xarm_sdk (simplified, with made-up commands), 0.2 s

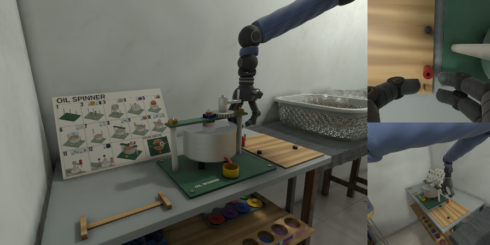R 741 -312 97, 2 5 -100, 41 91 5, 25, tips 0 -25 158, 15 23 160, -15 23 160. Base. Camera 348 505 353, 65 -72 -25, -75 -66 -4
arm.set_servo_cartesian([740.9, -312.5, 97.4, 176.9, -0.4, 155.9])
arm.set_gripper_position(140)
arm.move_thumb(0.0, -24.5, 158.5)
arm.move_index(15.2, 23.1, 160.2)
arm.move_middle(-15.2, 23.0, 160.4)
base.move(0.0, 0.0, 0.0)

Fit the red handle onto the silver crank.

arm.set_servo_cartesian([741.3, -311.6, 82.7, 176.5, 0.0, 156.1])
arm.set_gripper_position(138)
arm.move_thumb(0.0, -24.5, 158.6)
arm.move_index(15.2, 23.0, 160.3)
arm.move_middle(-15.2, 23.3, 160.5)
